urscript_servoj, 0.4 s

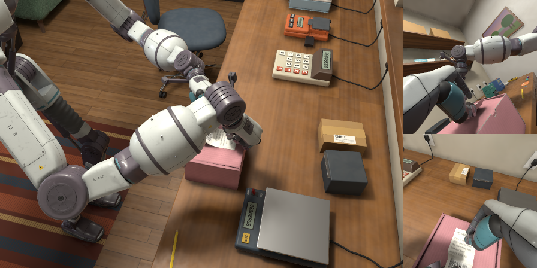R joints 65 24 -40 97 49 -92 51, 715 -23 884, -41 32 -86, 91 5 -42, 0, tips 22 48 153, 25 69 154, 9 54 91. L joints 30 34 -29 115 84 -18 -46, 627 -1 899, 46 -65 -60, -41 45 -79, 10, tips 21 -35 152, 24 -77 154, 9 -55 82. Torso joints 478. Base. Camera 835 -764 1743, -19 63 -75, 96 29 0
servoj([1.1313, 0.4198, -0.7027, 1.6866, 0.8531, -1.6079, 0.8950]) # right
rq_move(255) # right
set_thumb([0.022, 0.048, 0.153]) # right
set_index([0.025, 0.069, 0.154]) # right
set_middle([0.009, 0.054, 0.091]) # right
servoj([0.5165, 0.5887, -0.5061, 2.0127, 1.4746, -0.3229, -0.8056]) # left
rq_move(234) # left
set_thumb([0.021, -0.035, 0.152]) # left
set_index([0.024, -0.077, 0.154]) # left
set_middle([0.009, -0.055, 0.082]) # left
set_torso([0.478])
set_base([0.000, 0.000, 0.0000])

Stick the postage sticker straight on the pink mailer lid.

servoj([1.1580, 0.3967, -0.7009, 1.6241, 0.8852, -1.6417, 0.8891]) # right
set_thumb([0.022, 0.046, 0.153]) # right
set_index([0.025, 0.070, 0.155]) # right
set_middle([0.009, 0.054, 0.093]) # right
servoj([0.4586, 0.4587, -0.3943, 2.0872, 0.9302, -0.5383, -0.3490]) # left
rq_move(248) # left
set_thumb([0.021, -0.040, 0.152]) # left
set_index([0.024, -0.073, 0.153]) # left
set_middle([0.009, -0.055, 0.081]) # left
set_base([0.000, 0.000, 0.0001])
